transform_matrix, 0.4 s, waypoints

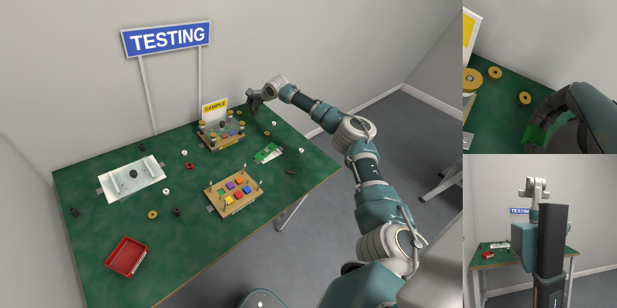R 674 -533 856, 0 1 -100, 90 -44 0, 19, tips 15 28 124, 24 62 125, 6 62 125, -10 40 60, -21 40 54. Base. Camera 245 173 1460, 39 -54 -75, -73 -68 12
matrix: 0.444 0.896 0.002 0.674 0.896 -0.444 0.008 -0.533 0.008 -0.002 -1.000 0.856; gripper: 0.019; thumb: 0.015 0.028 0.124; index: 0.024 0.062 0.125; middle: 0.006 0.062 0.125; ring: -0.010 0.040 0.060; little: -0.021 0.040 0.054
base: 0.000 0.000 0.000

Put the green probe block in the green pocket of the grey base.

matrix: 0.393 0.919 -0.008 0.638 0.919 -0.393 0.018 -0.460 0.014 -0.014 -1.000 0.911; gripper: 0.004; thumb: 0.017 0.042 0.120; index: 0.023 0.054 0.123; middle: 0.006 0.054 0.122; ring: -0.010 0.042 0.056; little: -0.021 0.040 0.052
